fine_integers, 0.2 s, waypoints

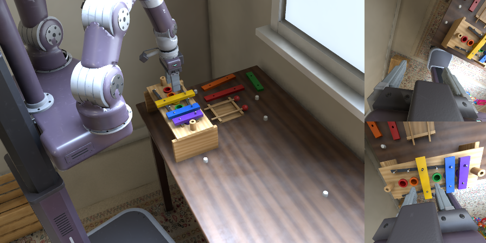R 409 36 923, 0 0 -100, -26 -97 0, 48. L 345 313 1063, 0 0 -100, 0 -100 0, 94. Base. Camera -196 -964 1743, 40 64 -65, 80 -60 -10
40890,3628,92324,-31112,4059,-50,4787,34541,31315,106293,31397,1,4,9400,0,0,0

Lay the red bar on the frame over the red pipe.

40747,3712,92369,-31113,4059,-47,4787,34379,31412,106318,31405,2,5,9400,621,-715,-202
